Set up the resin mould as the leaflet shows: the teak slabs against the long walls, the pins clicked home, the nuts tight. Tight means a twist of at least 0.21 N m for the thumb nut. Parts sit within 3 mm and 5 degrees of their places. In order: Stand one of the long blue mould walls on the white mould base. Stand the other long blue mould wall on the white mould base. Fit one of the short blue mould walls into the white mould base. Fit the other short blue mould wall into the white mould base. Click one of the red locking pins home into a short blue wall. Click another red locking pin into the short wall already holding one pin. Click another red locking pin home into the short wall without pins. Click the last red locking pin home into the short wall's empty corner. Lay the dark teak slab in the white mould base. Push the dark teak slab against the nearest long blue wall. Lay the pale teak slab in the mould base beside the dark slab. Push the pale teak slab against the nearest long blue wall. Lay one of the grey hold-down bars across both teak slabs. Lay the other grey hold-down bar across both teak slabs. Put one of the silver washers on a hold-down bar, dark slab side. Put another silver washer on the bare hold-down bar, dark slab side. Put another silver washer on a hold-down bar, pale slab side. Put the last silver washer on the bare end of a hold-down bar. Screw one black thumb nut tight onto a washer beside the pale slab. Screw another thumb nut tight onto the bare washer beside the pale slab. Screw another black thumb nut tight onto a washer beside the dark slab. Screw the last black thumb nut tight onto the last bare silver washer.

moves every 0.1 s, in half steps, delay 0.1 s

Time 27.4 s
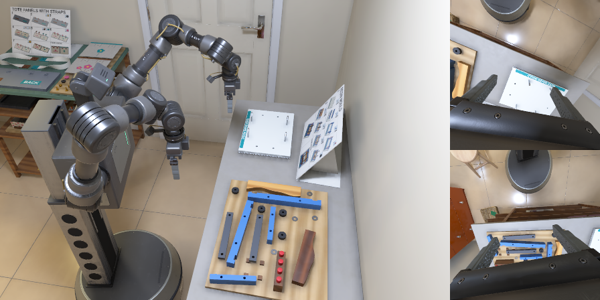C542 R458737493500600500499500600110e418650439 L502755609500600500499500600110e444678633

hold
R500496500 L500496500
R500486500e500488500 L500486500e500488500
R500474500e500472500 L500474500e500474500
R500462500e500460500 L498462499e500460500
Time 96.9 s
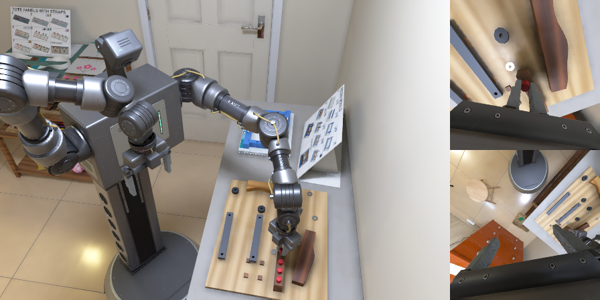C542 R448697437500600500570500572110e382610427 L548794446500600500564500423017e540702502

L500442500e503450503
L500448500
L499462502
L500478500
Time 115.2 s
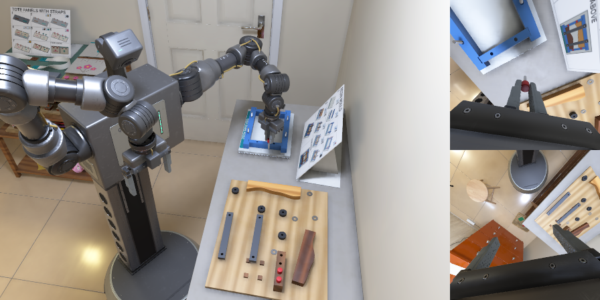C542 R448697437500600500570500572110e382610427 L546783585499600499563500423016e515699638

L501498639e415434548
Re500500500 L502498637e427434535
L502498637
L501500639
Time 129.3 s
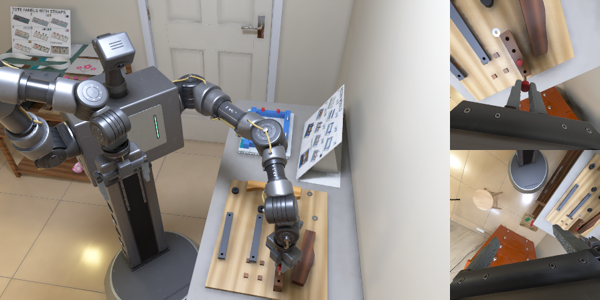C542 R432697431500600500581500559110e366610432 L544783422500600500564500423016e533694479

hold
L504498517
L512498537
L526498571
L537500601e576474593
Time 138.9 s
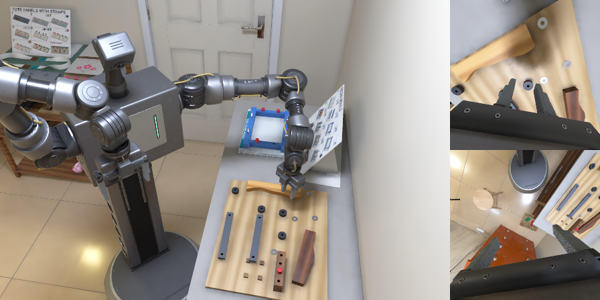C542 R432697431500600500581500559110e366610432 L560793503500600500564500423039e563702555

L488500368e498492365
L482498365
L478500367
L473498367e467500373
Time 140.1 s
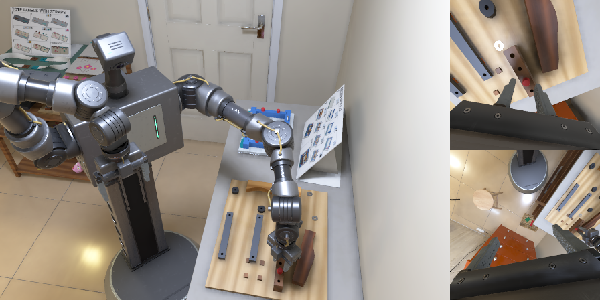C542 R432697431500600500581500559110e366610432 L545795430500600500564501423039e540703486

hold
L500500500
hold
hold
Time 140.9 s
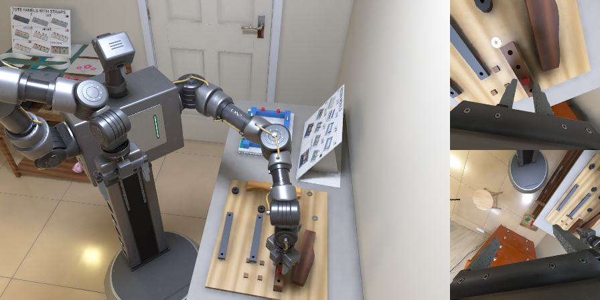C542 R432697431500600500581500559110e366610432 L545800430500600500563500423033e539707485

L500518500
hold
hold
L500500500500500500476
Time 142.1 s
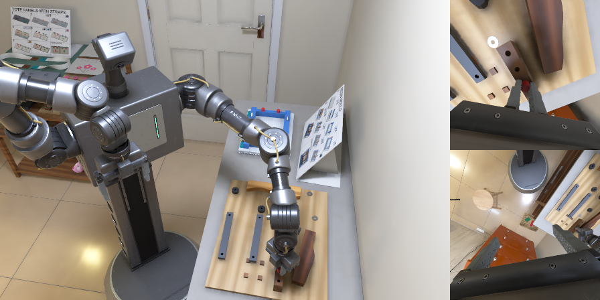C542 R432697431500600500581500559110e366610432 L545800430500600500564500423016e539706485

L500442500e508454507
L500440500e506446502
L499444502e505452504
L499454502e505464504
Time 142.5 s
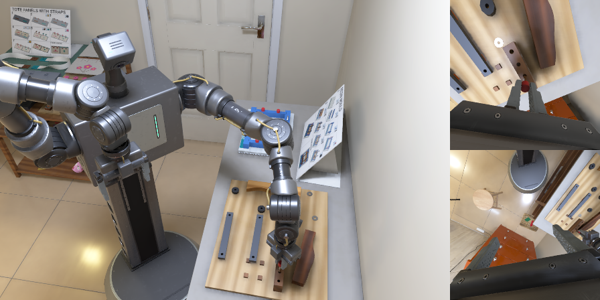C542 R432697431500600500581500559110e366610432 L545788430500600500564500423016e541696487

L500470500
L500486500
L500494500
hold
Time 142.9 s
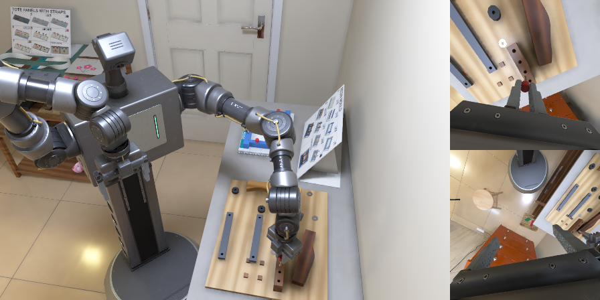C542 R432697431500600500581500559110e366610432 L545783430500600500564500423016e541693487

hold
hold
L501500517
L502500537e525484532
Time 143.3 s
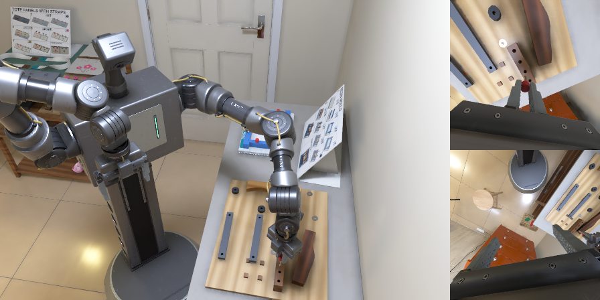C542 R432697431500600500581500559110e366610432 L545783431500600500564500423016e542693488

L505500571e548476566
L507500602
L507500626
L508498637
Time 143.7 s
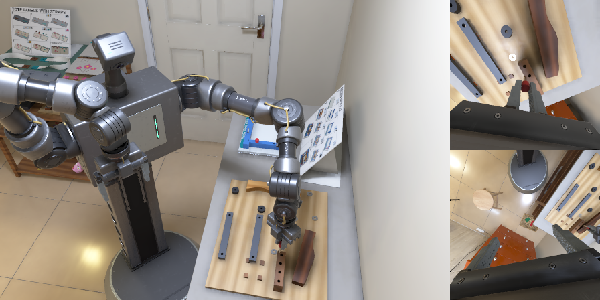C542 R432697431500600500581500559110e366610432 L546783450500600500564500423016e553690506

L508498640
L508500640
L509500638e530496630
L508500640e520496632
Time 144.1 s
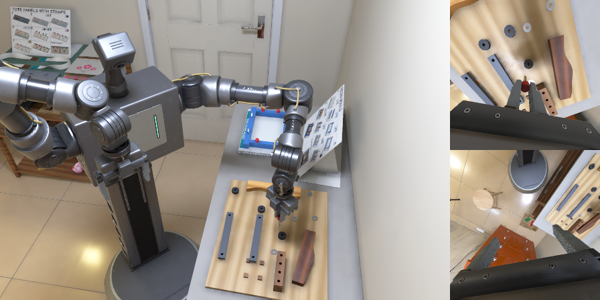C542 R432697431500600500581500559110e366610432 L548783479500600500564500423016e562689533

L508500640
L508500640
L508500637
L508500640
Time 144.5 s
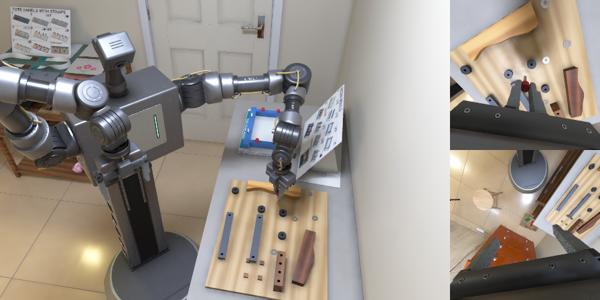C542 R432697431500600500581500559110e366610432 L549783508500600500564500423016e562691563

L508500640
L508500637
L508500637
L508500637
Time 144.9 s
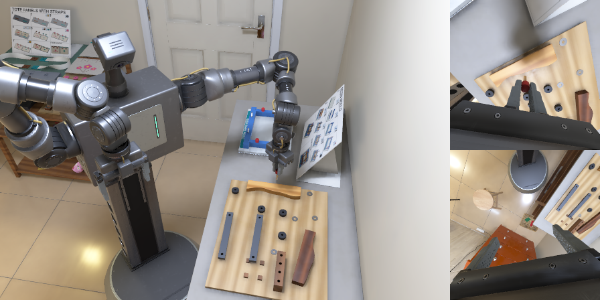C542 R432697431500600500581500559110e366610432 L551783537500600500564500423016e551697594

L505500637500500500500e408524632
L506502638e402502619
L506500638e405470600
L508500637e409442577
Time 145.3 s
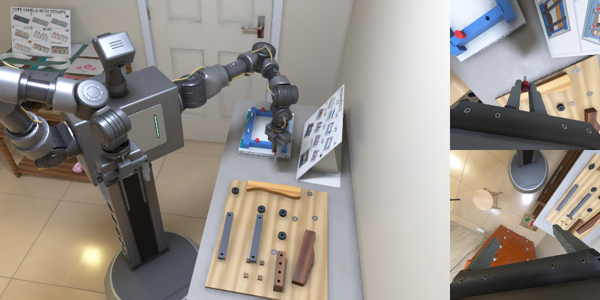C542 R432697431500600500581500559110e366610432 L552783566499600499564500423016e531698619

L509498635e415430564
L510498631
L507506610
L504520586
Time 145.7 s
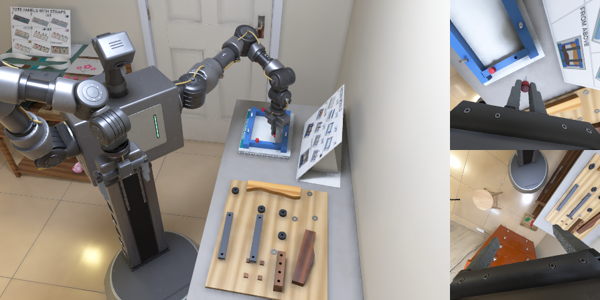C542 R432697431500600500581500559110e366610432 L554783593499600499564500423016e515687630

L503532551
L503540521
L502534504
L500520500
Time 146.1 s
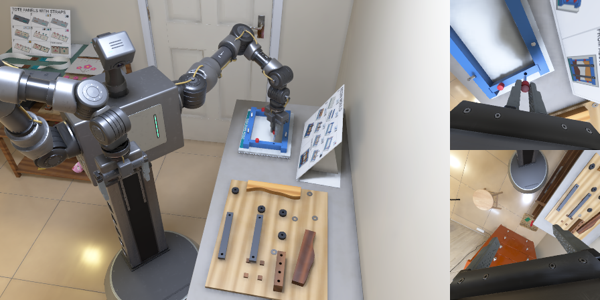C542 R432697431500600500581500559110e366610432 L554791600499600500563500423016e514688631

L500508500
hold
L498500499
hold
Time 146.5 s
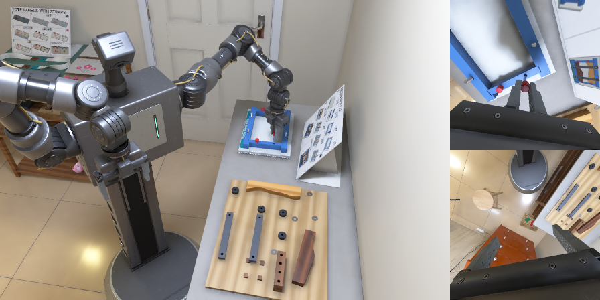C542 R432697431500600500581500559110e366610432 L554792600500600500564500423016e514689631

hold
hold
L501504498
L501508498
L501510498501500498500
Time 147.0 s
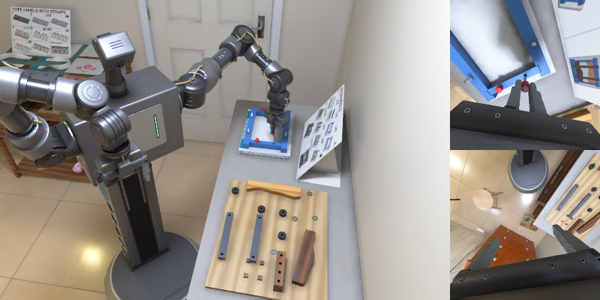C542 R432697431500600500581500559110e366610432 L554792600500600500564500423016e515689630

L500510500
L500510500e499512502
L500510500e499512502
Le499506502
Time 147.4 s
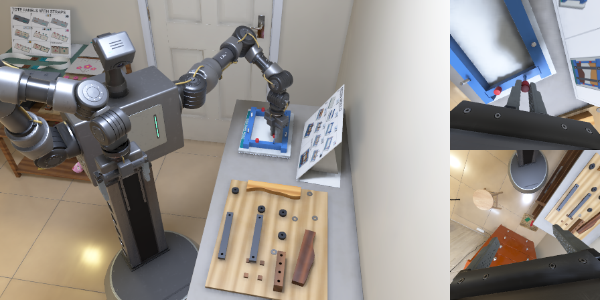C542 R432697431500600500581500559110e365610432 L555795599500600500564500423016e515691630

L499502502
L500502500
hold
hold
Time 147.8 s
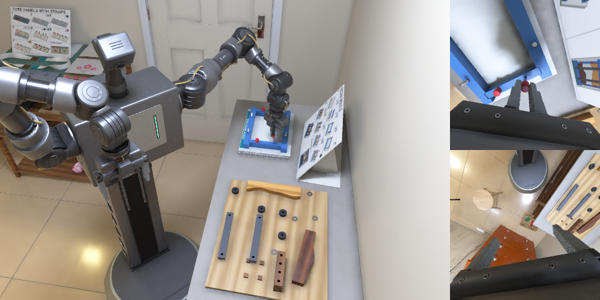C542 R432697431500600500581500559110e365610432 L555796600500600500564500423016e515691630

hold
L500506500
L500516500
L500524500
L500528500
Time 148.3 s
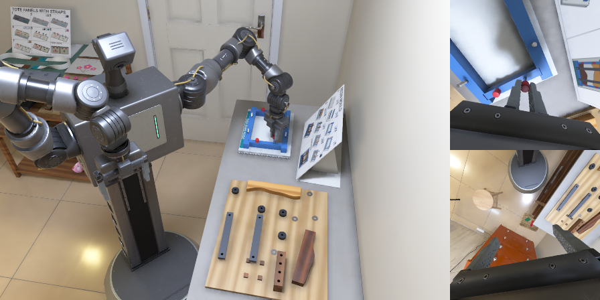C542 R432697431500600500581500559110e365610432 L555798600500600500564500423016e516692630

L500528500
L500526500
L500526500
L500526500
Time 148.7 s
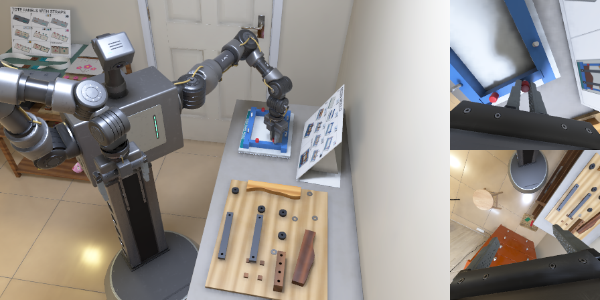C542 R432697431500600500581500559110e366610432 L554802600501600501564500423016e518694629

L500522500
L500516500
hold
hold
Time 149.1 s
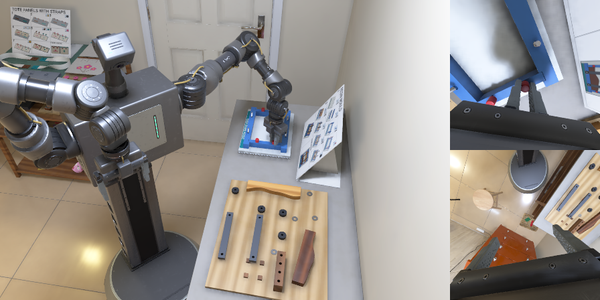C542 R432697431500600500581500559110e366610432 L554805600501600501564500423016e519694628

hold
L500504500
L500500500
L500498500
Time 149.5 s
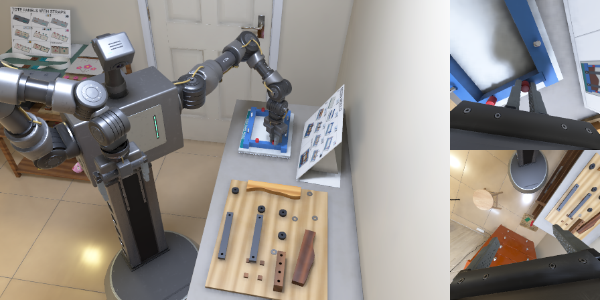C542 R432697431500600500581500559110e365610432 L554805600501600500564500423016e519694628

L500496500
hold
hold
L500496500500500500511
hold
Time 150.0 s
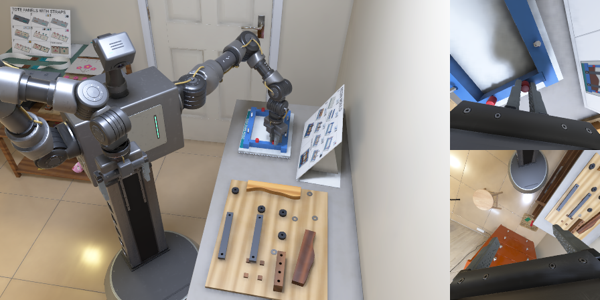C542 R432697431500600500581500559110e365610432 L554805600500600500564500423016e519694628

hold
hold
L500494500
L500482500
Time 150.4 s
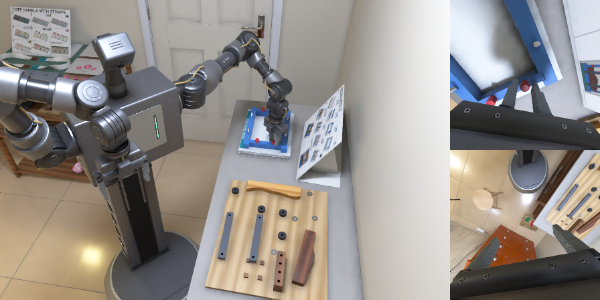C542 R432697431500600500581500559110e365610432 L555804600500600500564500423027e518694628

L501466493
L500452482500498500500e489488506
L504452456500494500540e507494495
L509468423500492500540e535502478
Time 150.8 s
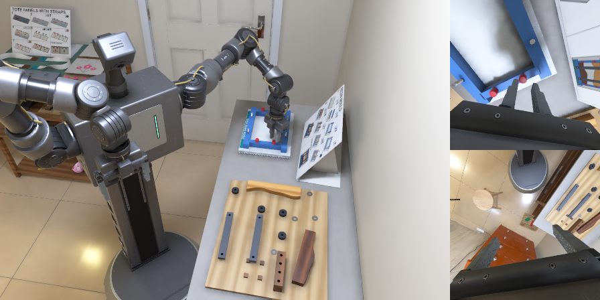C542 R432697431500600500581500559110e366610432 L555795595500600500565500424028e517691629

L514486393500490500540e562512459
L517496371500488500533e581524438
L518498361499486502500
L518498361500486500500
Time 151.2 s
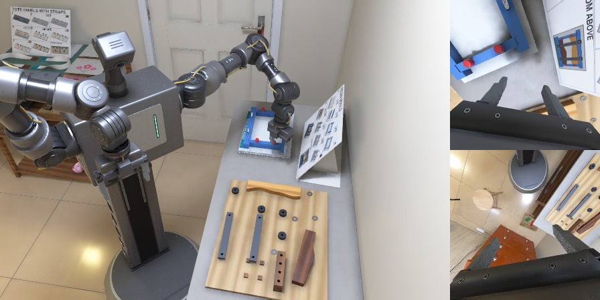C542 R432697431500600500581500559110e366610432 L559793567500600500572500431076e533695618

L516498363500484500500
L515498362500486500500
L516496363500486500500
L518498361500486500500
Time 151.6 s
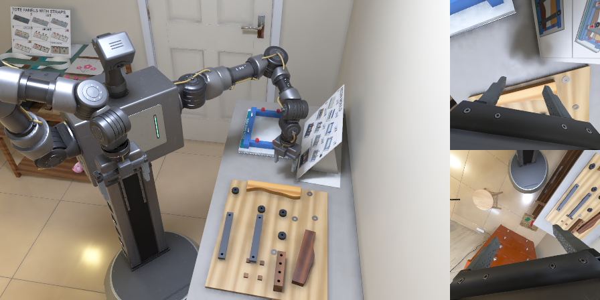C542 R432697431500600500581500559110e366610432 L562793542501600500578500438076e550699595

L516498363500486500500
L516498363500486500500e548508369
L516496363500486500500
L516496363500486500500
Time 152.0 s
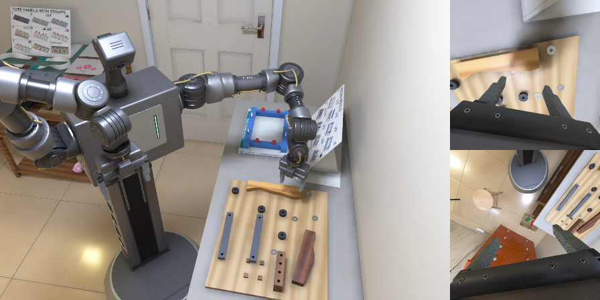C542 R432697431500600500581500559110e366610432 L566792513500600501584500446076e561701568

L515498362500484500500e518494361
L516498363498486499500e507486365
L518496364498486499500e497492364
L515498364498486499500e486492361
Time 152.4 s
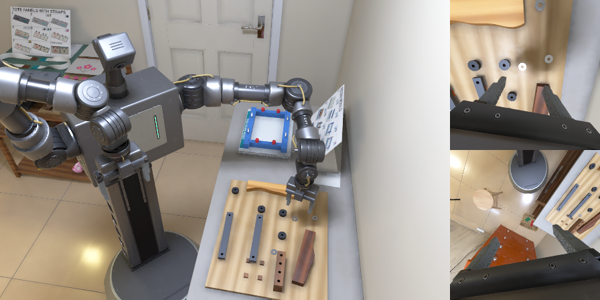C542 R432697431500600500581500559110e366610432 L570792484500600500590500456076e563700540

L515498367498486499500e475494364
L516496376498488499500e467498370
L513498397498490499500
L509498429498492499500
